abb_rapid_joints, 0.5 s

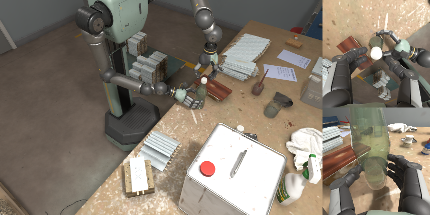R joints -3 -2 -7 102 -24 -25 92, 621 -30 68, 83 49 -27, 51 -86 0, 61, tips 0 -43 145, 23 34 147, 0 36 147, -23 33 147. L joints 115 -6 -124 60 -70 39 -160, 622 -17 236, 1 0 -100, -72 -69 -1, 43, tips 0 32 145, 23 -29 146, 0 -29 146, -23 -101 130. Torso joints 761. Camera 910 -822 938, -37 53 -76, 81 58 1
T_ROB_R: MoveAbsJ [-3.4,-1.8,-7.4,102.1,-24.4,-24.9,91.6], vmax, fine, tool0;
T_ROB_R: g_MoveTo 60.8;
T_ROB_R: Set_thumb [0.0,-42.9,145.1];
T_ROB_R: Set_index [23.0,33.9,147.3];
T_ROB_R: Set_middle [0.0,35.5,146.8];
T_ROB_R: Set_ring [-23.0,33.1,147.2];
T_ROB_L: MoveAbsJ [115.1,-6.5,-123.6,60.3,-70.1,38.7,-160.0], vmax, fine, tool0;
T_ROB_L: g_MoveTo 43.3;
T_ROB_L: Set_thumb [0.0,31.5,145.1];
T_ROB_L: Set_index [23.0,-29.3,146.4];
T_ROB_L: Set_middle [0.0,-29.5,146.5];
T_ROB_L: Set_ring [-23.0,-101.5,130.3];
Set_torso [760.7];

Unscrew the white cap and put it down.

T_ROB_R: MoveAbsJ [-3.4,-1.8,-7.5,102.2,-24.3,-24.9,91.5], vmax, fine, tool0;
T_ROB_R: g_MoveTo 34.0;
T_ROB_R: Set_thumb [0.0,-6.6,134.8];
T_ROB_R: Set_index [23.0,14.9,142.5];
T_ROB_R: Set_middle [0.0,14.4,142.1];
T_ROB_R: Set_ring [-23.0,14.1,142.4];
T_ROB_L: MoveAbsJ [113.4,-6.4,-123.7,60.7,-69.0,37.2,-159.1], vmax, fine, tool0;
T_ROB_L: Set_thumb [0.0,31.6,145.1];
T_ROB_L: Set_index [23.0,-29.3,146.5];
T_ROB_L: Set_middle [0.0,-29.1,146.6];
T_ROB_L: Set_ring [-23.0,-103.3,129.0];
